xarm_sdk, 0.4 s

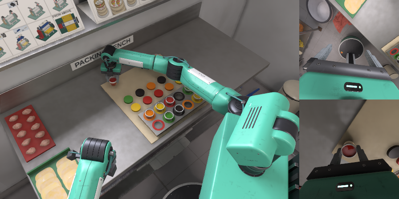R 766 -458 46, 0 0 -100, -96 -27 0, 48. L 482 135 261, 0 0 -100, 0 -100 0, 110. Base. Camera 261 348 1083, 19 -57 -80, -94 -35 3
right.set_servo_cartesian([765.7, -457.7, 46.0, -180.0, 0.1, -74.5])
right.set_gripper_position(372)
left.set_servo_cartesian([482.2, 134.8, 261.3, -179.9, 0.1, 0.0])
left.set_gripper_position(850)
base.move(0.0, 0.0, 0.0)

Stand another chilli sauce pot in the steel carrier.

right.set_servo_cartesian([761.2, -455.6, 55.5, -179.9, 0.1, -74.5])
right.set_gripper_position(324)
left.set_servo_cartesian([482.1, 134.7, 261.3, -179.9, 0.1, 0.0])
base.move(-0.1, 0.1, 0.0)
